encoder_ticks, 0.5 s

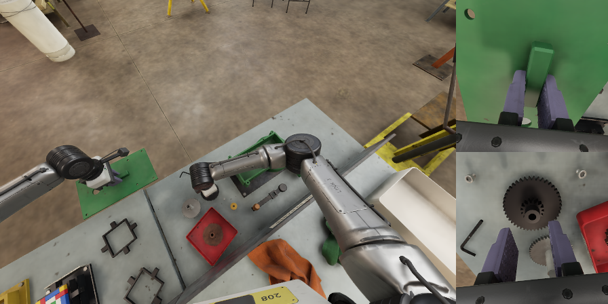R joints 65 11 -99 101 63 -83 -18, 378 49 90, 0 0 -100, -92 -39 0, 38. L joints 81 69 -98 111 80 -76 -24, 447 381 194, 0 0 -100, -92 -38 0, 18. Torso joints 406. Base. Camera 220 -11 753, 42 -8 -90, -18 -98 0
2784,2168,923,3200,2762,1107,1840,38,2964,2839,934,3315,2964,1187,1772,18,406,0,0,2048

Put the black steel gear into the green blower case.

2762,2162,910,3170,2740,1131,1828,38,2966,2840,935,3315,2966,1184,1770,0,406,0,0,2048
